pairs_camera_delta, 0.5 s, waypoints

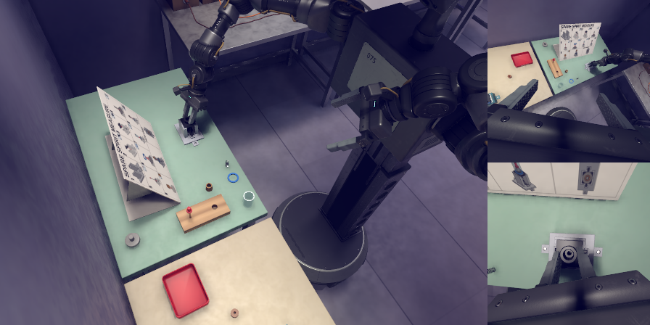R -227 -182 1418, -33 72 60, -67 -63 39, 29. L 208 -86 786, -68 20 70, 18 -88 43, 110. Base. Camera 1162, 6 -57 -82

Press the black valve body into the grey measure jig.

R: position x=+0 y=+0 z=-2 rotation rx=+0.2 ry=+0.2 rz=-0.2 grip=+13 | L: position x=+0 y=+0 z=+0
